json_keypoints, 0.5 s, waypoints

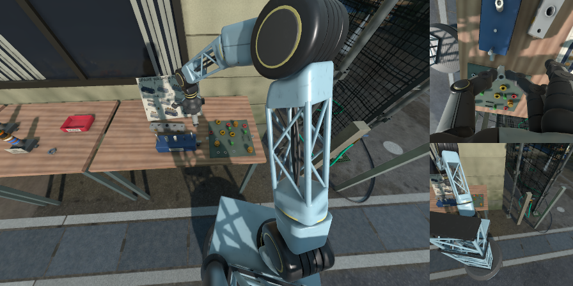R 554 469 1009, -1 0 -100, 89 45 -1, 12, tips 0 -19 176, 30 97 176, 0 16 178, -30 103 173. Base. Camera 11 220 1626, 56 13 -82, 23 -97 0
{"arm": {"points": [555.5, 469.6, 1129.2, 539.9, 461.9, 1009.4, 568.3, 476.2, 1009.0], "thumb": [0.0, -19.0, 175.7], "index": [30.3, 96.9, 175.9], "middle": [0.0, 16.1, 178.2], "ring": [-30.3, 103.3, 173.2]}, "base": [0.0, 0.0, 0.000]}

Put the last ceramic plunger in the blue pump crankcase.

{"arm": {"points": [500.0, 534.1, 1092.4, 488.9, 531.4, 972.6, 508.4, 537.4, 972.3], "thumb": [0.0, -8.3, 172.0], "index": [30.3, 97.2, 175.8], "middle": [0.0, 0.3, 171.6], "ring": [-30.3, 109.0, 169.5]}}
